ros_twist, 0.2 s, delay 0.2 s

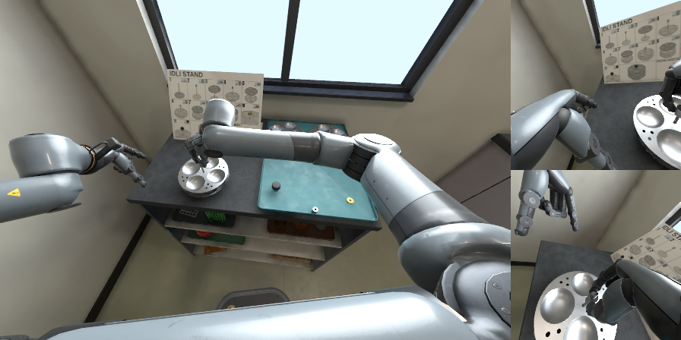R 542 142 115, -12 7 -99, 76 65 -5, 4, tips 17 32 123, 25 61 124, 6 44 67, -13 41 59. L 493 313 148, 10 -29 -95, -92 -40 2, 71, tips 17 13 122, 29 -105 124, 6 -43 75, -13 -40 67. Base. Head -5 50. Camera 127 -7 546, 64 -6 -77, -9 -100 0

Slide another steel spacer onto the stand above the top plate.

right_twist: {linear: {x: 0.002, y: 0.001, z: -0.046}, angular: {x: 0.00, y: 0.00, z: 0.00}}
right_gripper: {position: 0.000}
right_thumb: {thumb_x: 0.000, thumb_y: 0.000, thumb_z: 0.000}
right_index: {index_x: 0.000, index_y: 0.000, index_z: 0.000}
right_middle: {middle_x: 0.000, middle_y: 0.000, middle_z: 0.000}
right_ring: {ring_x: 0.000, ring_y: 0.000, ring_z: 0.000}
left_twist: {linear: {x: 0.000, y: 0.000, z: 0.000}, angular: {x: 0.00, y: 0.00, z: 0.00}}
left_gripper: {position: 0.070}
left_thumb: {thumb_x: 0.000, thumb_y: 0.000, thumb_z: 0.000}
left_index: {index_x: 0.000, index_y: 0.000, index_z: 0.000}
left_middle: {middle_x: 0.000, middle_y: 0.000, middle_z: 0.000}
left_ring: {ring_x: 0.000, ring_y: 0.000, ring_z: 0.000}
cmd_vel: {linear: {x: 0.000, y: 0.000}, angular: {z: 0.00}}
head: {pan: 0.00, tilt: 0.00}
